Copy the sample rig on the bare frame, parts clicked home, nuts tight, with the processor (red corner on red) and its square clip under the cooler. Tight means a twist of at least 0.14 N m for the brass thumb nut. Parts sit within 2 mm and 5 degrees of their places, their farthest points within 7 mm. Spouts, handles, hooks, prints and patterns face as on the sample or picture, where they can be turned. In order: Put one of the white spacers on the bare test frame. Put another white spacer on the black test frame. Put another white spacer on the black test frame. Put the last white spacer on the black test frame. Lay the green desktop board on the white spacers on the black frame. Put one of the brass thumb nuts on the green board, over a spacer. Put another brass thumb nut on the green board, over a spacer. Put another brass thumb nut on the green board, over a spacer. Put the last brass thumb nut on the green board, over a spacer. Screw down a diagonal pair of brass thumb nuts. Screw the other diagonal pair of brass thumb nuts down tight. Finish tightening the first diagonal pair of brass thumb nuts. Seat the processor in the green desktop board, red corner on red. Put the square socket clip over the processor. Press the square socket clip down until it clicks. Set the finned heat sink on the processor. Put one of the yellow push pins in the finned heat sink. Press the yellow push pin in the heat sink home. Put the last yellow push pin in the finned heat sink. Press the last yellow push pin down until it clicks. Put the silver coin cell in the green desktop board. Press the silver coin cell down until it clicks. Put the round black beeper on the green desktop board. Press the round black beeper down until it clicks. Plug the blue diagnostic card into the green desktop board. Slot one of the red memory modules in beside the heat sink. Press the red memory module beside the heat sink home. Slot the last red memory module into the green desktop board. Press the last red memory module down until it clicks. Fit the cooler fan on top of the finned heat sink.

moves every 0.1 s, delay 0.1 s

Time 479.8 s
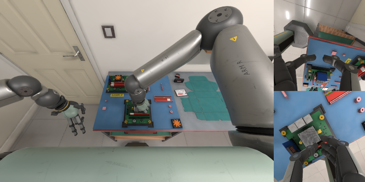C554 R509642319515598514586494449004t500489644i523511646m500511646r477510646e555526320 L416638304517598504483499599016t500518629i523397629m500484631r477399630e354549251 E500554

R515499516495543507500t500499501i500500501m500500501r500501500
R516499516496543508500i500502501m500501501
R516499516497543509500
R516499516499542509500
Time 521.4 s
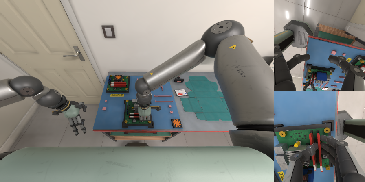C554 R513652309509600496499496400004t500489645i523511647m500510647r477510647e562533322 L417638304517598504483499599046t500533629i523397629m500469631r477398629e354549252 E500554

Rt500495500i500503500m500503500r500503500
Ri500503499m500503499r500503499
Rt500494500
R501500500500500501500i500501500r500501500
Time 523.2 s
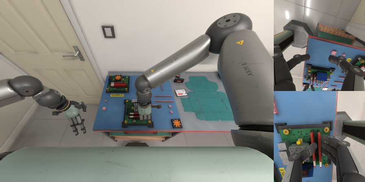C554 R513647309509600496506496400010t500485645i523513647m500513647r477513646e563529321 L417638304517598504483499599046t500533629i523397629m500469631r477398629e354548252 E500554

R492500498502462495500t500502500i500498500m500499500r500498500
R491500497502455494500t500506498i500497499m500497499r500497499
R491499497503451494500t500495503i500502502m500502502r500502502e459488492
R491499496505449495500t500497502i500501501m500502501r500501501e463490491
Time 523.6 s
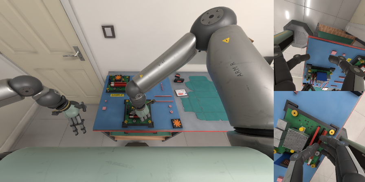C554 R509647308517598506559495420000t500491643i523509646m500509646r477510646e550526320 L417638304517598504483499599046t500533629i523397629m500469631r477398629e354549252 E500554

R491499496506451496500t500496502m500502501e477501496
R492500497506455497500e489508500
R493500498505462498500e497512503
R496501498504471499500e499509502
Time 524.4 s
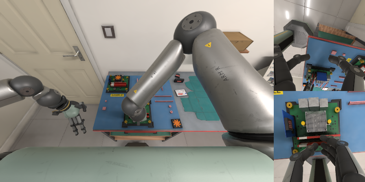C554 R503649308506595530600494500005t500488645i523511647m500511647r477511647e538527318 L417638304517598504483499599046t500533629i523397629m500469631r477398629e354549252 E500554

R503509502
R503513502e502514504
R503515502e503520505
R504516502t500496502e504521505
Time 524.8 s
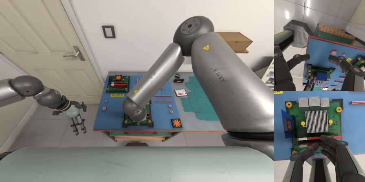C554 R503651309506595531600494500004t500490643i523511647m500512646r477511647e539530320 L417638305517598504483498599046t500533629i523397629m500469631r477398629e354549253 E500554

R504519502t500495503e504523505
Rt500498502i500498499m500498500r500498499e502521504
Rt500504500i500495498m500495499r500495498
R501500501500500500500t500509497i500492497m500492498r500492497 L501500501
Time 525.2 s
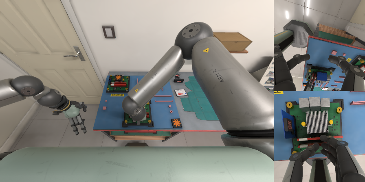C554 R503651310505595531600494500004t500491642i523510646m500513645r477510646e542534322 L417638305517598505483498599046t500533629i523397629m500469631r477398629e354549254 E500554

Rt500511496i500493497m500490498r500493497
hold
R501499498t500507497m500494498
Rm500493498r500499500
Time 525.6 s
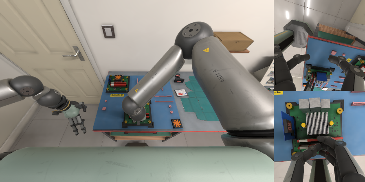C554 R503651309505595531600494500000t500497640i523503643m500510645r477503643e541533320 L417638304517598504483499599046t500533629i523397629m500469631r477398629e354548252 E500554

R501496498t500487504i500512503m500505501r500511503
R501492499t500485504i500514503m500507501r500514503
R501486499t500486504r500512503
R501481499
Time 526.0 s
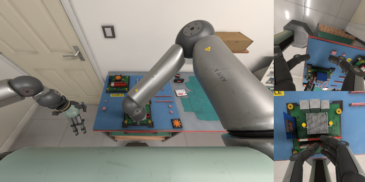C554 R503649310505595531600494500008t500488643i523512646m500514646r477512646e542532320 L417638304517598504483499599046t500533629i523397629m500469631r477398629e354549252 E500554

R501483499
R501491499e501490498
hold
hold
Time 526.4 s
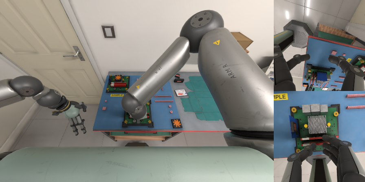C554 R503643310505595531600494500016t500483645i523516646m500517646r477516647e543527319 L417638304517598504483499599046t500533629i523397629m500469631r477398629e354549252 E500554

hold
hold
R508500498499500500500t500496500i500504500m500503500r500504500
R516500497498500500500t500492500i500507500m500507500r500508500
R528501496497500501500t500489500i500510500m500510500r500511500
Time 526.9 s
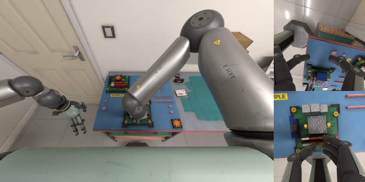C554 R504644309506595531600494500018t500482645i523517646m500517646r477516647e544527319 L417638304517598504483499599046t500533629i523397629m500469631r477398629e354549252 E500554

R540502495495499501500t500488500i500511500m500512500r500512500
R553503494493499501500t500488500i500512500m500512500r500512500
R562503493492500501500t500487500i500512500m500512500r500512500
R566503492492500501500t500487500i500512500m500512500r500512500e584499483
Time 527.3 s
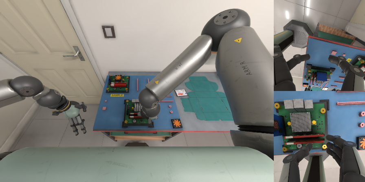C554 R520645307504597523600495501041t500470645i523529646m500529646r477529647e564527320 L417638304518598504483499599046t500533629i523397629m500469631r477398629e354549252 E500554

R566504491492499500500t500487500i500512500m500512500r500512500e586500473 L501499499
R565504492492499500500t500487500i500512500m500512500r500512500e585503462
R564504492492500501500i500509500
R559504493493500501500e577518443
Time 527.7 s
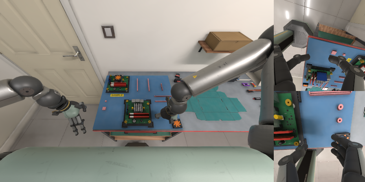C554 R548646303503599511600497503069t500456645i523543646m500543647r477543647e601527309 L417638304517598504483499599046t500533629i523397629m500469631r477398629e354549252 E500554

R553507493494499500500e567530442
R538513494496499500500e540533459
R523519496m500501500e521526477
R510517499e508521491
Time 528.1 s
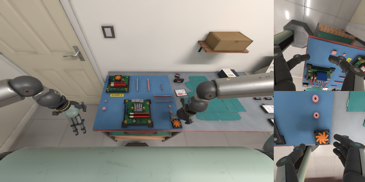C554 R569650300501600502600499504079t500451645i523548646m500547647r477547647e628538286 L417638305517598504483498599046t500533629i523397629m500469631r477398629e353549252 E500554

R502512500500500499500e502515499
Re498507504
R500501499
hold
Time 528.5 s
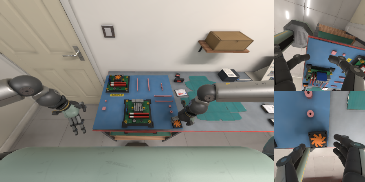C554 R572656299502600501600498504080t500451645i523548646m500548647r477548647e631544283 L417638304517598504483499599046t500533629i523397629m500469631r477398629e354549252 E500554

hold
hold
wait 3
R499499499
hold
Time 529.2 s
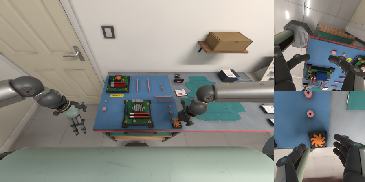C554 R572656300502600501600498504080t500451645i523548646m500548647r477548647e631545283 L417639304517598504483499599046t500533629i523397629m500469631r477398629e354549252 E500554

hold
hold
R499506498e500509501
R498513498e500517500
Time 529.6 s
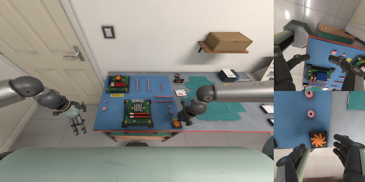C554 R572656300502600501600498504080t500451645i523548646m500548647r477548647e630545284 L417639304517598504483499599046t500533629i523397629m500469631r477398629e354549252 E500554

R499518497499501500500e500519501 Le500501500
R499519498e500520501
R499516499e500517500
R500512499
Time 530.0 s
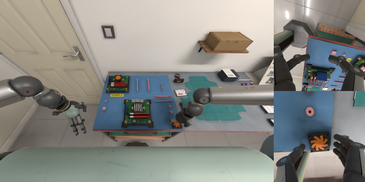C554 R571663299502600500600498503080t500451645i523548646m500548647r477548647e630552284 L417639304517598504483499599046t500533629i523397629m500469631r477398629e354549252 E500554

R500506499
R500501499501500501500
hold
Rt500499500
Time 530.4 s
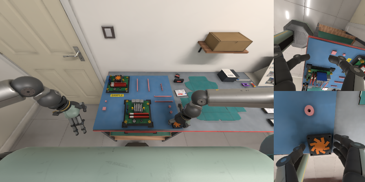C554 R571667299501600501600499503079t500451645i523548646m500548647r477548647e631555283 L417639304517598504483499599046t500533629i523397629m500469631r477398629e354549252 E500554

Rt500501500i500498500m500498500r500498500
Rt500505500i500495500m500495500r500495500
R501500499500500499500
Ri500495500m500495500r500495500
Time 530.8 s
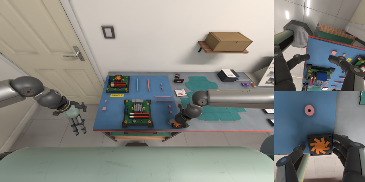C554 R571667299501600501600499503076t500452645i523545646m500545647r477545647e631555283 L417639304517598504483499599046t500533629i523397629m500469631r477398629e354549252 E500554

Ri500495500m500495500r500495500
Rt500504500i500495500m500495500r500495500
Rt500504500i500495500m500495500r500495500
Rt500505500i500500501m500495500r500495500
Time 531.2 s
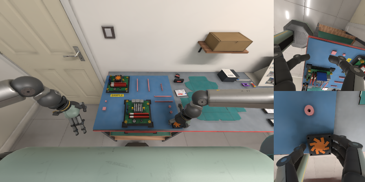C554 R571667299501600501600499503070t500453645i523540646m500540647r477540647e631555283 L417639304517598504483499599046t500533629i523397629m500469631r477398629e354549252 E500554

R500501499t500505500i500501500m500499500r500499500
Rt500505500m500501500
Rt500505500
Rt500505500
Rt500505500r500499500
Rr500499500
Rt500505500
Rt500505500
Rr500500499
Rt500505500
Rt500503500i500498500m500498500r500499500
Rt500506500i500497500m500497500r500497500
R501500499
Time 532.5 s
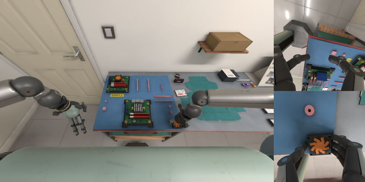C554 R571666299501600501600499503067t500456645i523541646m500541647r477540646e631555283 L417639304517598504483499599046t500533629i523397629m500469631r477398629e354549252 E500554

R501495499
R501489499e501499497
R500482500t500506500i500496500m500496500r500495500e505496495
R500478499t500507500i500495500m500495500
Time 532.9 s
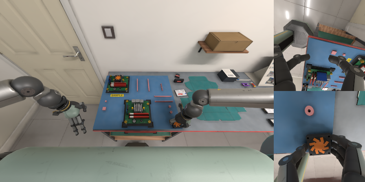C554 R571664299502600501600498503061t500460645i523539646m500539647r477539646e631555282 L417639304517598504483499599046t500533629i523397629m500469631r477398629e354549252 E500554

R500476499t500508499i500494500r500494500
R500477499t500509499m500495500r500494500
R500478499t500511498i500494499m500495499r500494499
R500477500t500512498i500493499m500494499r500493499
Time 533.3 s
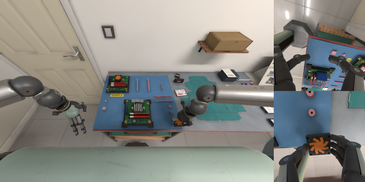C554 R571654299502600501600498503059t500460645i523537647m500537647r477537647e633551280 L417638304517598504483499599046t500533629i523397629m500469631r477398629e354549252 E500554

R496478501t500513498
R490480503
R478485507t500514498i500492499m500493499r500492499
R466491511e471488541
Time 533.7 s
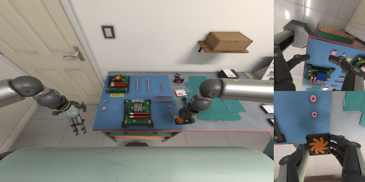C554 R569645300502600501600498503059t500461645i523537647m500537647r477537647e632547281 L417638305517598504483499599046t500533629i523397629m500469631r477398629e353549252 E500554

R452496517500501500500
R442498521e443490557
R437500521499501500500e436493553
R438499521e439497542
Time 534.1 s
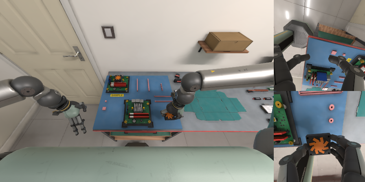C554 R549643307502600501600498502058t500461645i523537647m500537647r477537647e614543302 L417639304517598504483499599046t500533629i523397629m500469631r477398629e353549252 E500554

R436499521500501501500e435491535
R438499521e434488527
R442498521501501501500e442495520
R449499518e449502513
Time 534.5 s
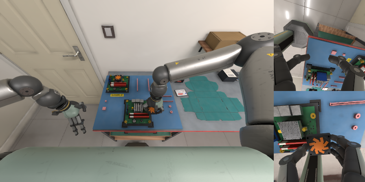C554 R523642317502600500600498501058t500461645i523537647m500537647r477537647e586538318 L417638304517598504483499599046t500533629i523397629m500469631r477398629e354549252 E500554

R459501515500501501500
R470503510
R483505506
R494507501
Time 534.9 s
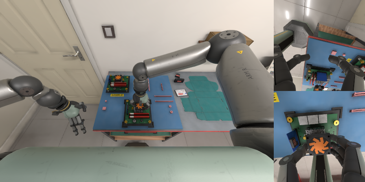C554 R504643325502600500600498499058t500461645i523537647m500537647r477537647e568539322 L417638304517598504483499599046t500533629i523397629m500469631r477398629e354549252 E500554

R500505499
hold
hold
hold
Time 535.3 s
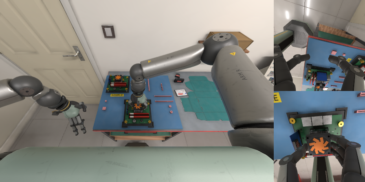C554 R502645325502600500600498499058t500461645i523537647m500537647r477537647e566541323 L417638304517598504483499599046t500533629i523397629m500469631r477398629e354549252 E500554

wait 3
R502500499
hold
hold
R501499499
